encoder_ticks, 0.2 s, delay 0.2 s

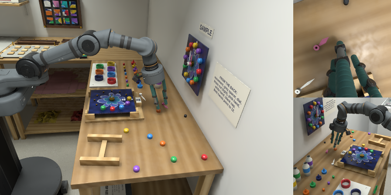R joints -6 15 58 41 -20 75 -54, 794 -69 42, 29 -3 -96, 39 -91 14, 42. Torso joints 643. Camera 551 -884 591, 18 83 -52, 98 -17 6
1977,2221,2710,2520,1821,2900,1430,42,643

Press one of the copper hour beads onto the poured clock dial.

1972,2228,2716,2527,1834,2876,1425,42,643
